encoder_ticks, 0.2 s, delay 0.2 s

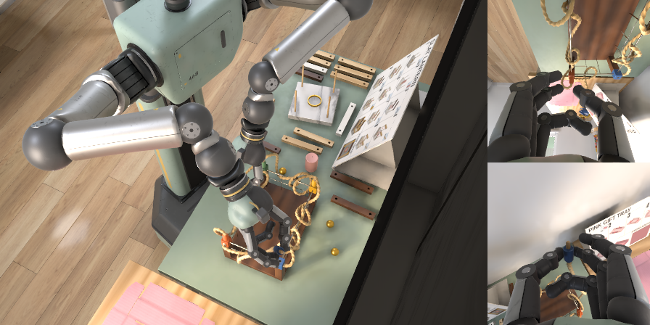R joints 140 50 -116 107 -70 -5 -117, 655 -294 452, 71 -4 -71, -12 -99 -6, 9, tips 0 -15 145, 23 24 147, 0 12 147, -23 -21 97. L joints 113 8 -100 114 -51 4 33, 402 -160 242, 9 -43 -90, 98 21 0, 14, tips 0 16 145, 23 -19 146, 0 -16 146, -23 22 97. Torso joints 721. Base. Camera 928 -590 1442, -40 34 -85, 72 69 -6
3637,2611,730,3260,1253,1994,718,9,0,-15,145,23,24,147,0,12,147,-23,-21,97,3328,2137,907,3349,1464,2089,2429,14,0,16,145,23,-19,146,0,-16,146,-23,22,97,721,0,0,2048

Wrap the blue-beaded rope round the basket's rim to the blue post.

3648,2560,730,3193,1248,2026,686,0,0,-11,143,23,25,146,0,5,144,-23,-21,98,3329,2135,908,3348,1463,2090,2430,15,0,16,145,23,-19,147,0,-16,146,-23,22,98,721,0,0,2048
